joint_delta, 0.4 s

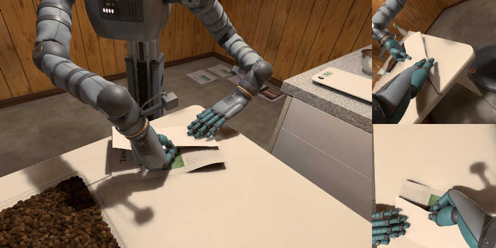R joints 52 -9 -66 58 -114 79 -125, 337 185 780, -76 28 -58, 64 29 -71, 0, tips 15 39 125, 23 48 125, 4 47 124, -12 43 119, -28 49 109. L joints -49 24 42 118 84 -77 -87, 182 314 739, 10 0 -99, -51 86 -5, 34, tips 55 -104 75, 26 -148 92, 4 -158 96, -18 -146 96, -40 -124 85. Torso joints 686. Camera 771 252 1192, -80 -6 -60, -12 99 6

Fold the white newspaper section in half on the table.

R495502499497500499499500t503527489i497486493m500496498r499505502 L498503491509469506516483t500500500i502509511m502510512r500502503l500499499 T499
